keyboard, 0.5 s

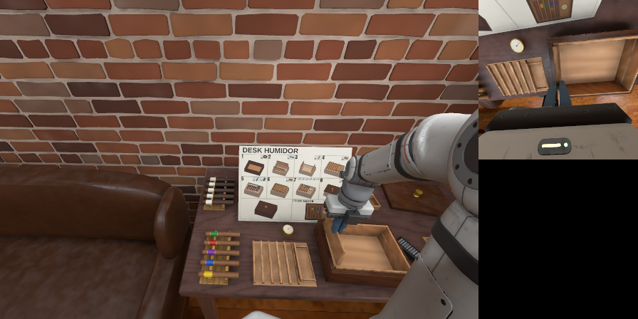R 298 554 340, -2 100 -8, 100 1 -8, 5. Base. Camera 707, 0 64 77, 100 0 0

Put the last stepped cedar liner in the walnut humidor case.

> a1 f35 s5 i3 j1 x5
